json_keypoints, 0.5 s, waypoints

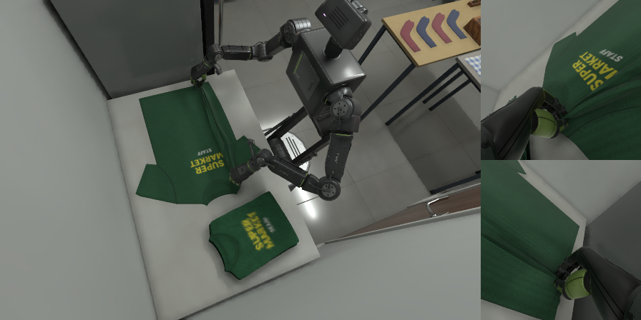R 472 -369 42, 0 1 -100, 100 0 0, 2, tips 15 39 124, 21 56 125, 4 56 126, -12 49 122, -27 51 109. L 470 219 43, 0 0 -100, -100 0 0, 1, tips 16 -39 125, 23 -55 126, 2 -55 126, -13 -48 122, -28 -49 110. Base. Camera 698 572 1261, -21 -33 -92, -93 36 8
{"right": {"points": [472.9, -369.3, 161.8, 461.3, -368.5, 41.8, 483.7, -368.5, 41.7], "thumb": [15.1, 38.6, 123.8], "index": [20.6, 56.3, 125.0], "middle": [4.1, 55.8, 126.0], "ring": [-12.4, 49.4, 122.1], "little": [-27.3, 51.4, 109.3]}, "left": {"points": [470.3, 219.0, 163.4, 459.9, 219.1, 43.4, 481.0, 219.1, 43.4], "thumb": [15.9, -38.5, 124.6], "index": [22.7, -54.6, 125.6], "middle": [2.3, -54.7, 125.9], "ring": [-12.7, -47.6, 121.5], "little": [-27.7, -48.9, 109.6]}, "base": [0.0, 0.0, 0.000]}

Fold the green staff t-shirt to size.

{"right": {"points": [501.4, -369.7, 200.5, 498.3, -369.0, 80.1, 518.3, -369.0, 81.2], "thumb": [20.1, 76.5, 102.8], "index": [19.6, 36.0, 115.6], "middle": [4.9, 42.1, 119.4], "ring": [-12.4, 49.9, 122.1], "little": [-27.1, 52.0, 109.2]}, "left": {"points": [499.3, 219.1, 203.2, 496.6, 219.6, 82.8, 516.5, 219.6, 84.0], "thumb": [20.4, -78.7, 101.9], "index": [18.8, -32.7, 114.6], "middle": [4.6, -41.1, 119.1], "ring": [-12.6, -46.9, 121.4]}}
